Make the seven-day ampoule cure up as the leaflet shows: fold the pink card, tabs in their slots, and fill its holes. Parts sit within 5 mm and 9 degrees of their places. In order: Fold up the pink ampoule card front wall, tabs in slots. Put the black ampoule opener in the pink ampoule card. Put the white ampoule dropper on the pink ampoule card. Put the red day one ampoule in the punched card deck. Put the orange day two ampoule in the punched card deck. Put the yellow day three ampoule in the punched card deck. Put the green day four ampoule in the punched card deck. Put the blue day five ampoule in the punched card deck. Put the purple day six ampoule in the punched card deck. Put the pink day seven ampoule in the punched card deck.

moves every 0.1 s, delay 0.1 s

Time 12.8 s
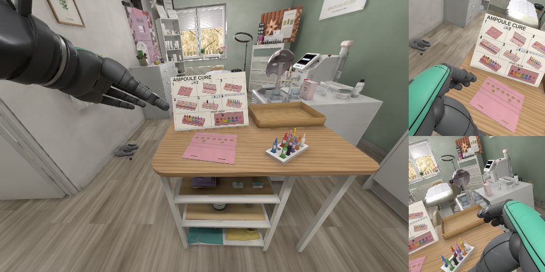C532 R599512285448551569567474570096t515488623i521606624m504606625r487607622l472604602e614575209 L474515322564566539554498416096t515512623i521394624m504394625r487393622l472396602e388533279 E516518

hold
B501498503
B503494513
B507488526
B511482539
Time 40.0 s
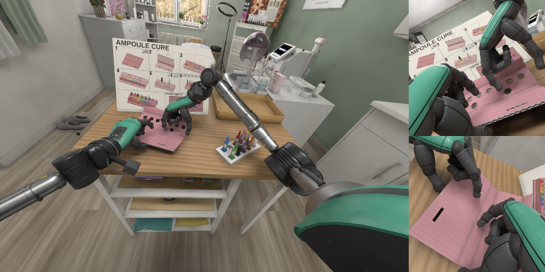C540 R485580356501598482402505521047t515504623i515589624m506543574r490540566l478539560e567566314 L461579346525572564493568427032t515485624i515421625m506456574r490460566l479461560e398563228 E470528

R500501500
R499506502500501500500 L500500501500501500500
R499512504500502500500 L499501503
R499516503500502500500 L499502503500501500500
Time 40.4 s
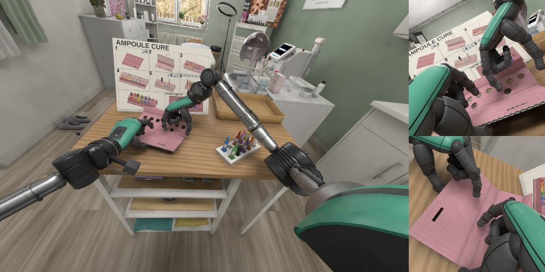C540 R484582357501598482403505522047t515504623i515589624m506543574r490540566l478539560e567567314 L461579346525572564493567427032t515485624i515421625m506456574r490460566l479461560e398563229 E470528

R499517502500502500500 L499502503500501500500
R499515501 L498501503500501500500
R500513500 L499499503500501500500
R501513500 L500493506500501500500
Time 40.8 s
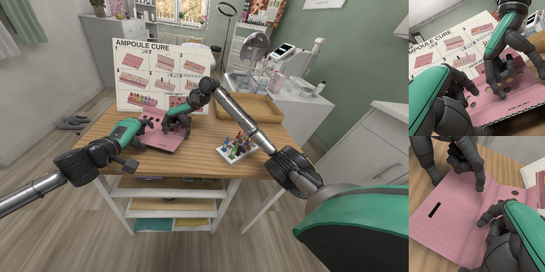C540 R483587358499598482403504524046t515504623i515588624m506543574r490540566l478539560e567569313 L460579348526572564492568427033t515487624i515421625m506456574r490460566l479461560e398562229 E470528

Ri499502500 L501485510
L503479517t500497501e500480517
L504477523t500495501
L506481529t501493501
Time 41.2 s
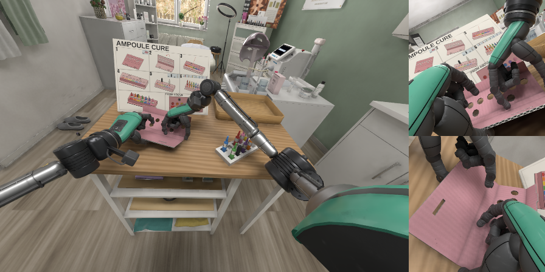C540 R483587358497598483403502524046t515504623i515588624m506543574r490540566l478539560e568569313 L461573352527572564491568427037t515491624i515421625m506456574r490460566l479461560e399556236 E470528

L507486532t501491500
Ri499503500 L507492530t501488500
L506497525t501487499
L503501515t501487499
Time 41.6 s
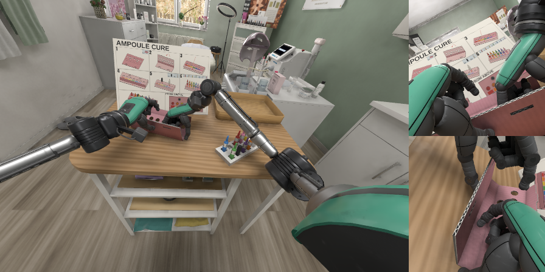C540 R483587358497598483403502524047t515504623i515588624m506543574r490540566l478539560e568569313 L464568363527573563491567426037t515490625i515421625m506456574r490460566l479461560e404552245 E470528

L500500506t501488499
L498499495
Rt499500500i499503501 L496500486t501489499
L494505478
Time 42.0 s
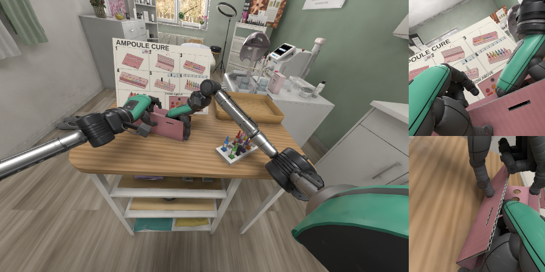C540 R484588358498598483403502524047t515504623i515589624m506543574r490540566l478539560e568569312 L464568363527573563491567427031t515484624i515421625m506456574r490460566l479461560e403552243 E470528

L492510474t501494499
L493513477
L495512484t501499500
R501506500 L498508492t501501500
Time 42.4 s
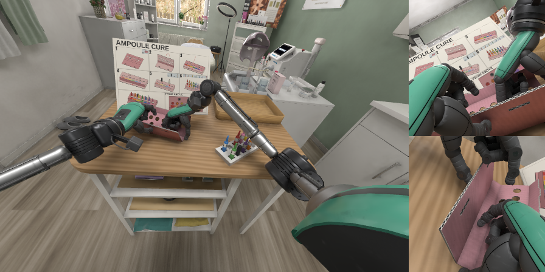C540 R484588358498598483403502524047t515504623i515589624m506543574r490540566l478539560e568569313 L462571354526572564491568427025t515479624i515421625m506456574r490460566l479461560e399557235 E470528

R501504500t501500500 Lt501502500
R500501500 Lt500503500
R500499500i500502499 Lt500503500
R500498500 Lt500503501
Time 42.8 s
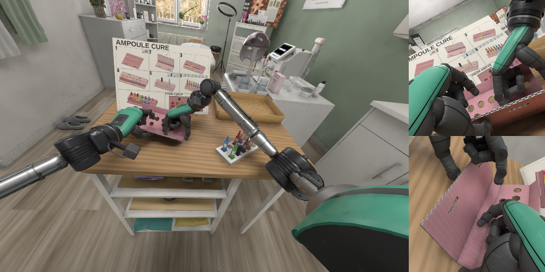C540 R484587357499598482403504524047t515504623i515590625m506543574r490540566l478539560e568569312 L462573352527572564491568427028t516482624i515421625m506456574r490460566l479461560e398557234 E470528

R500495500 Lt500503501
R500489500i500499500 Lt499502500
R500485499
R500489499
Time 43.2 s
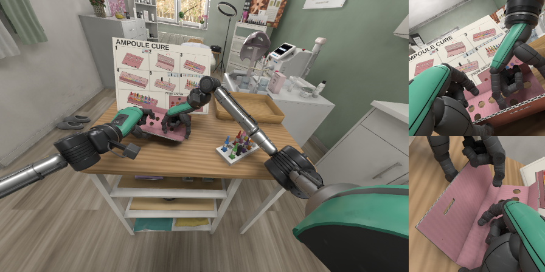C540 R484585357500598482403505524048t515504623i515591624m506543574r490540566l478539560e567567313 L462573352527572564491567427031t515485624i515421625m506456574r490460566l479461560e398557234 E470528

R500495500i501499500
hold
Ri500499500
L499500498
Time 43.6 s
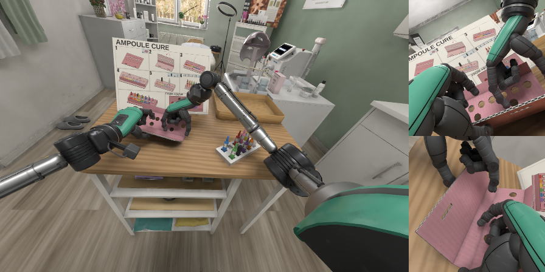C540 R484582357500598482403505524047t516504623i515590624m506543574r490540566l478539560e567567314 L462573352527572564491567427032t515485624i515421625m506456574r490460566l479461560e398557234 E470528

L497501490
R500498499 L495501483499501500500t500503500i499497500e490495486
R500491498501500499500 L493493483495503501500t500508500i499492500
R499483498503500499500 L491483490490505501500t500514500i500487500
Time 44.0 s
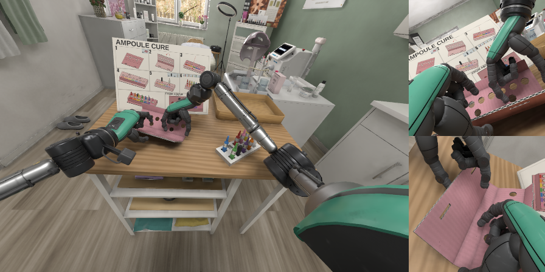C540 R484581357501598482403505524047t516504623i515589624m506543574r490540566l478539560e567566314 L460572347527574561490566425036t515488624i515418625m506456574r490460566l479461560e395554230 E470528

R498483497506500499500 L490477498486506502500t500517500i500484500
R497487495509500498500 L491476504484507502500i500488500
R497493494510500498500 L494477506486506501500
R497495495508500498500 L495480507489504501500e516431513
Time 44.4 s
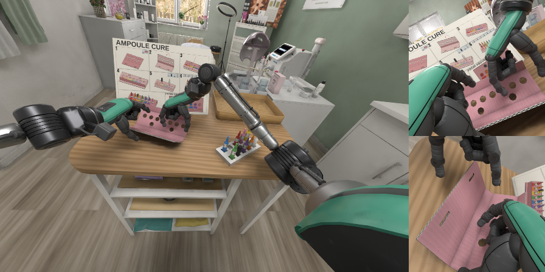C540 R483576356503600493403505524047t516504623i515589624m506543574r490540566l478539560e567565315 L457564347531585543481550415061t515505624i515401625m506456574r490460566l479461560e393525234 E470528

R498498496507500499500 L496485508491503501500e518446510
R498498496506500499500 L495485510493502501500e516465509
R498499496506500499500 L497486509493502501500e509490508
R497497495509500498500 L502484519492503501500
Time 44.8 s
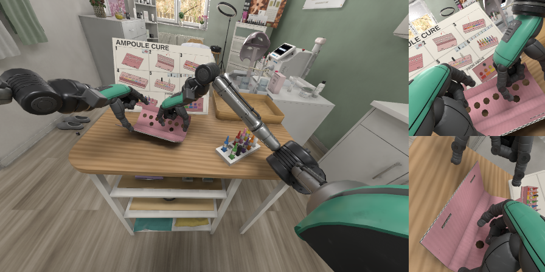C540 R482575355505600502403504525047t516504623i515589624m506543574r490540566l478539560e568565314 L456558350531589533478541411062t515505624i515401626m506456574r490460566l479461560e399510238 E470528

R496497493512500497500 L508483535491503501500
R495497492515500497500 L513485548492502501500
R495497492516500497500 L516488553495501501500
R495497492514500497500 L515493547497500501500
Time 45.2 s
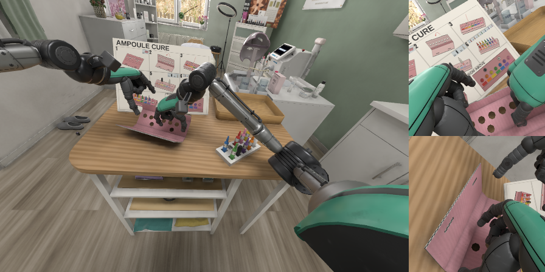C540 R480574352509597522403503526047t516504623i515589624m506543574r490540566l478539560e570565314 L460552366531593521474530408062t515505624i515401626m506456574r490460566l479461560e412518254 E470528

R496498493511500497500 L511497535
R497498495508500498500 L508499527499499501500
R497498495508500499500 L506500525
R497498495508500498500 L506501523499500501500
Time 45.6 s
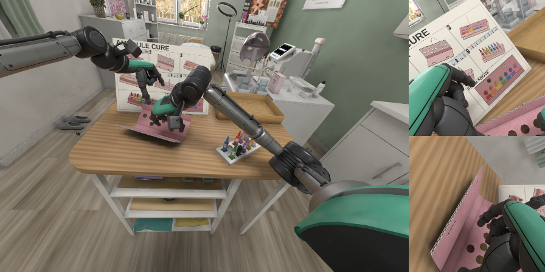C540 R479573351512593535403502526047t516504623i515589624m506543574r490540566l478539560e570565314 L463551379531593519474527407062t515505624i515401626m506456574r490460566l479461560e432522266 E470528

R498499495509500498500 L505507514498500501500e567507515
R497498495510500498500 L503508504e543505507
R497499495509500498500
hold
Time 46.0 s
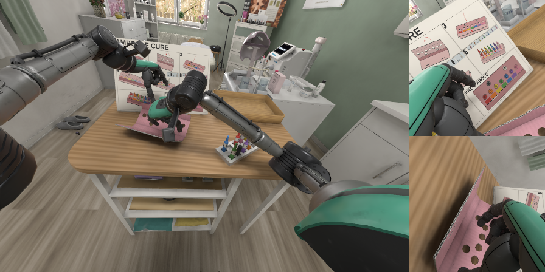C540 R478572349514587547404502526047t516504623i515589624m506543574r490540566l478539560e570565314 L465554382530594517473525407062t515505624i515401626m506456574r490460566l479461560e450524270 E470528

hold
hold
R501500500
hold
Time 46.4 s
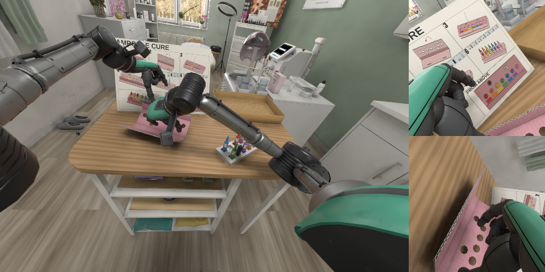C540 R478572349515587548404502526047t516504623i515589624m506543574r490540566l478539560e570565314 L465554382530594517473525407062t515505624i515401626m506456574r490460566l479461560e450524270 E470528

hold
R500499499 Le507500500
Re501497501
Le504500499
hold
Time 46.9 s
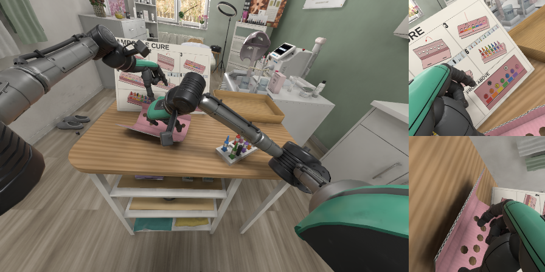C540 R478572349515587548404502526047t516504623i515589624m506543574r490540566l478539560e570564314 L465554382530594517473525407062t515505624i515401626m506456574r490460566l479461560e450524270 E470528

hold
R500500499 L499499500
R498500499 L497499499500499500500 B500500499
R496500498 L495499498 B500500496
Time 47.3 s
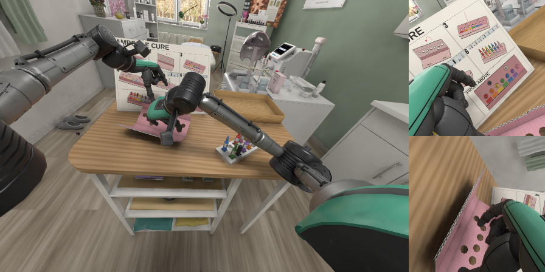C540 R478572349515587548404502526047t516504623i515589624m506543574r490540566l478539560e570564314 L464553382530594517474525407062t515505624i515401626m506456574r490460566l479461560e452524270 E470528

R496499499500499500500 L496499498 B500500495
R497499499
L497500500
hold
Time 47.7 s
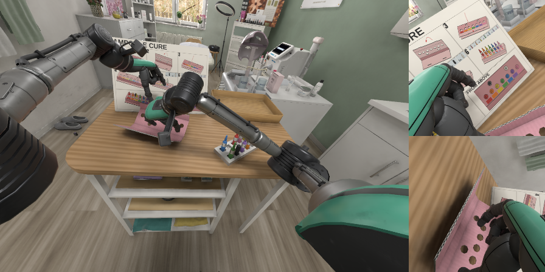C540 R476572348514587548403502525047t516504623i515589624m506543574r490540566l478539560e568564314 L463553382530594517474525407062t515505624i515401626m506456574r490460566l479461560e454524270 E470528

hold
R501500500
hold
hold
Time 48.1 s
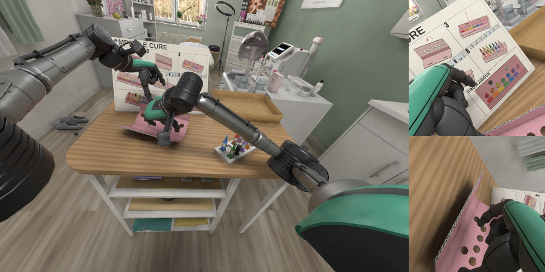C540 R476572348514587548403502525047t516504623i515589624m506543574r490540566l478539560e569564314 L462553382530594517474525407062t515505624i515401626m506456574r490460566l479461560e454524270 E470528

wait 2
L500499500
L500498501
L499497501e478500498
L498496500e472500496
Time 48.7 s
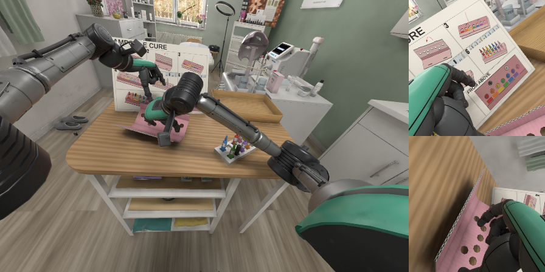C540 R476572348514587548403502525047t516504623i515589624m506543574r490540566l478539560e569564314 L462553382530594517474525407062t515505624i515401626m506456574r490460566l479461560e449524269 E470528

L498494498e470500494
L499493496501500500500e469501493
L500492495502500499500
L500494494
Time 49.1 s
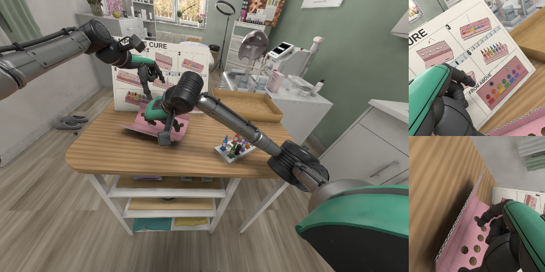C540 R476572348514587548403502525047t516504623i515589624m506543574r490540566l478539560e569564314 L462550381530594518474526407062t515505624i515401626m506456574r490460566l479461560e437524267 E470528

L501497495501500500500
hold
hold
hold
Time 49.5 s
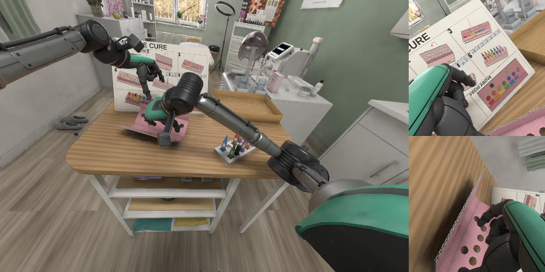C540 R476572348514587548403502525047t516504623i515589624m506543574r490540566l478539560e569564314 L462549380530593520475528407062t515505624i515401626m506456574r490460566l479461560e433524266 E470528

hold
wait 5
R499499499
R496500499500499500500 L496500498500499500500 B500500497
R493500498 L491500497500498500500 B500500493
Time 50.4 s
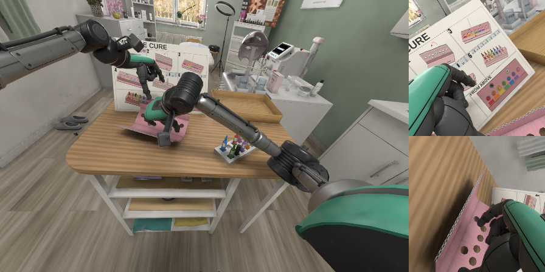C540 R476572348514587548403502525047t516504623i515589624m506543574r490540566l478539560e568564315 L462549380530593520475527407062t515505624i515401626m506456574r490460566l479461560e432524266 E470528

R489500497500498500500 L485500495500498500500 B500500489
R485499495500497500500 L482499494500497500500 B500500485
R483499494500496500500 L478500493500496500500 B500500482
R481500493500496500500 L476499491500496500500 B500500480
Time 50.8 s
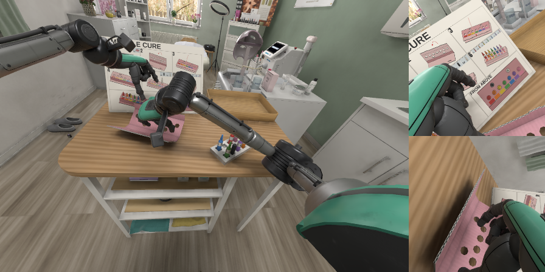C540 R470572347512587548402502521047t516504623i515589624m506543574r490540566l478539560e564565315 L455549378529593521479528406062t515505624i515401626m506456574r490460566l479461560e425524263 E470528

R479499493500495500500 L474500490500496500500 B500500479
R478499492500495500500 L473500489500496500500 B500500477
R479500491500495500500 L474500489500496500500 B500500477
R480500492500496501500 L475500489500495500500 B500500478
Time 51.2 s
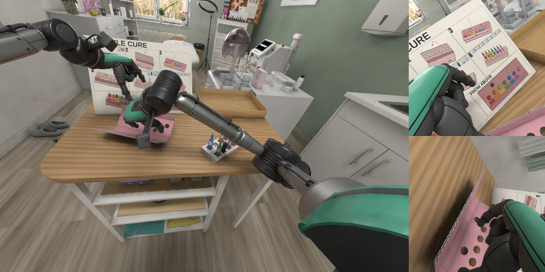C540 R461572343509587549401503515047t516504623i515589624m506543574r490540566l478539560e556565316 L444549373528593523484528405062t515505624i515401626m506456574r490460566l479461560e415524257 E470528

R482499492500496501500 L478499490500496500500 B500500480
R484499493500497500500 L480499490500497500500 B500500482
R487500494500497500500 L484500492499497500500 B500500486
R490500495 L488500494e493496494 B500500489
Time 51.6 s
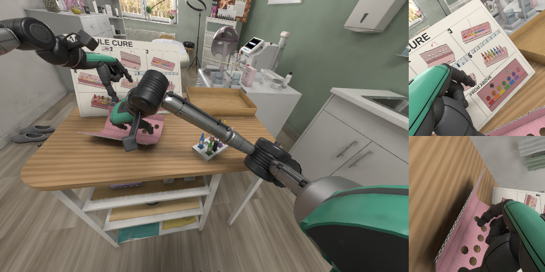C540 R455572341507587549401502510047t516504623i515589624m506543574r490540566l478539560e551565316 L435549370527593524490528404062t515505624i515401626m506456574r490460566l479461560e409524253 E470528

R494500497 L493499496500499500500 B500500493
R498499499500499500500
hold
hold
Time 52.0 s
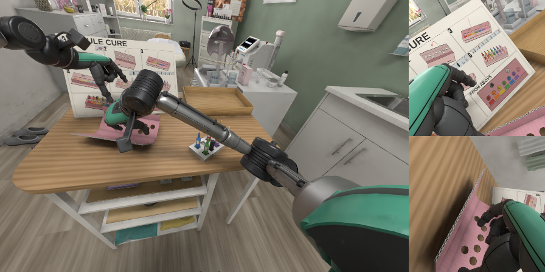C540 R453572340506587549400502509047t516504623i515589624m506543574r490540566l478539560e550565316 L434549369526593524491528404062t515505624i515401626m506456574r490460566l479461560e408523251 E470528

R500500499 L500501500
R499501496503500500500 L501506504499500500500
R498502493506500500500 L502511507498500500500
R498502490509500500500 L503514509497500500500
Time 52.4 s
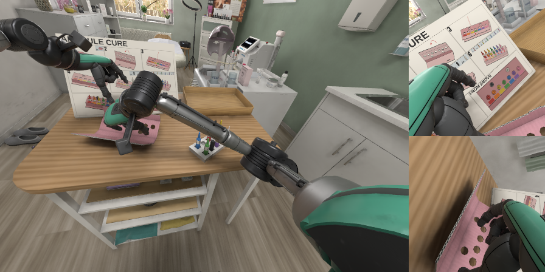C540 R453572339506585552400502509047t516504623i515589624m506543574r490540566l478539560e550565316 L434552370526594523491526404062t515505624i515401626m506456574r490460566l479461560e410524253 E470528

R498502490510501500500 L502513509
R498503489510501500500 L501508505499500500500
R498503489510500500500
R497503488510500499500
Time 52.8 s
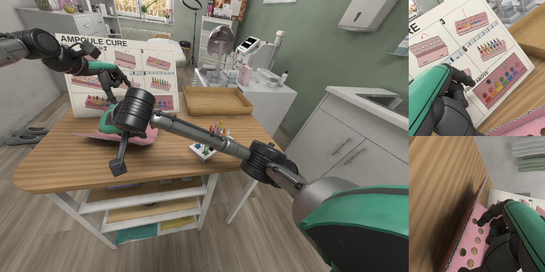C540 R452573335506577564400500509047t516504623i515589624m506543574r490540566l478539560e549567315 L434555372527594521490524403062t515505624i515401626m506456574r490460566l479461560e413526256 E470528

R497504488509500499500
R497509486507500500500
R498516484504500500500
R498522483
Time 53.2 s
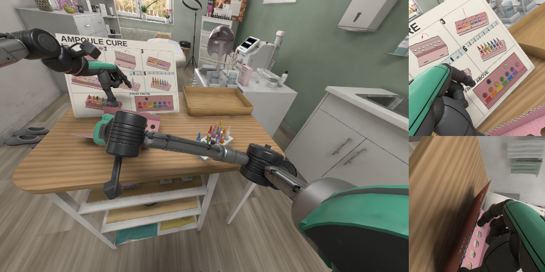C540 R451577330507570571400500509047t515504623i515589624m506543574r490540566l478539560e549569314 L434555372527594521490524403062t515505624i515401626m506456574r490460566l479461560e413526256 E470528

R499525485
R499526489
R499523493500500499500
R499519497500500497500
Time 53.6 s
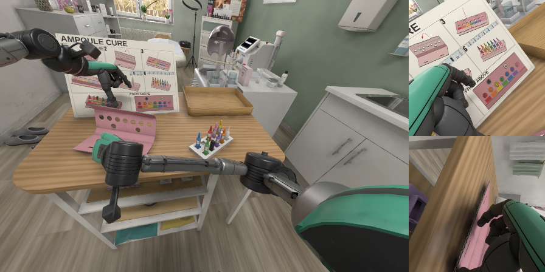C540 R450587325507570571400500510047t515504623i515589624m506543574r490540566l478539560e549574311 L434555372527594521491524403062t515505624i515401626m506456574r490460566l479461560e413526256 E470528

R500515498500500496500
R500511499499500496500t499500500
Ri503500501
Rt501500500
